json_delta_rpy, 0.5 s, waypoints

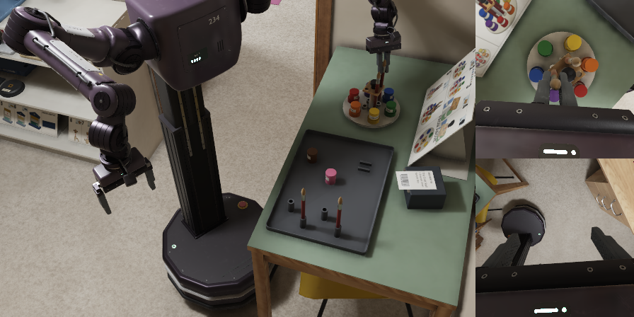R 425 -418 430, 0 0 -100, 0 -100 0, 110. L 263 625 182, 28 -14 -95, -42 -91 1, 12. Base. Camera 1310 -626 1447, -59 35 -73, 57 82 -8

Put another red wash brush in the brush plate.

{"right": {"position": {"x": -0.4, "y": -0.4, "z": -0.3}, "rotation": {"roll": 0.1, "pitch": -0.1, "yaw": 0.0}}, "left": {"position": {"x": -0.4, "y": -0.5, "z": -24.7}, "rotation": {"roll": 0.5, "pitch": -0.1, "yaw": 0.0}, "grip": 0.25}}
